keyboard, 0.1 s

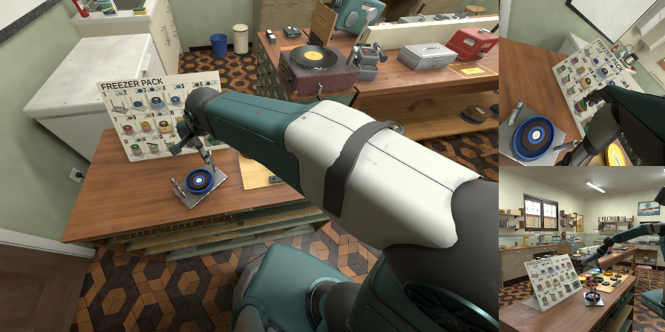R -169 420 350, 0 100 0, -66 0 75, 96, tips 15 -20 119, 21 113 120, 4 114 121. Base. Head 30 56. Camera 1421, 0 83 56, 100 0 0

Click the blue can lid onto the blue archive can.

> d14 f2 w19 e2 thumb 0 2 2 index -1 3 -2 middle 0 2 -1
